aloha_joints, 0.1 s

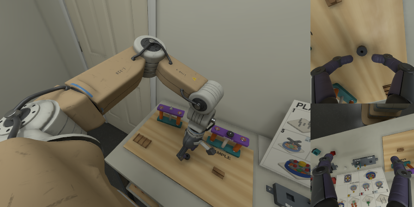R joints 145 28 -111 108 -84 46 74, 337 -232 308, 0 0 -100, 0 100 0, 126, tips 0 -74 146, 0 74 147. L joints 104 19 -116 104 -67 6 169, 372 178 47, 0 1 -100, -100 8 1, 37, tips 0 27 130, 0 -26 130. Torso joints 467. Base. Head 48 39. Camera 82 64 548, 52 58 -63, 75 -67 0
[1.819, 0.334, -2.017, 1.823, -1.168, 0.109, 2.956, 0.29, 0.000, 0.027, 0.130, 0.000, -0.026, 0.130, 2.532, 0.497, -1.929, 1.888, -1.458, 0.797, 1.286, 1.00, 0.000, -0.074, 0.146, 0.000, 0.074, 0.147, 0.467, 0.000, 0.000, 0.000, 0.841, 0.673]

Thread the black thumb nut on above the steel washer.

[1.810, 0.337, -2.020, 1.821, -1.161, 0.100, 2.950, 0.29, 0.000, 0.027, 0.130, 0.000, -0.026, 0.130, 2.532, 0.497, -1.929, 1.889, -1.457, 0.797, 1.286, 1.00, 0.000, -0.074, 0.146, 0.000, 0.074, 0.147, 0.467, 0.000, 0.000, 0.000, 0.841, 0.673]
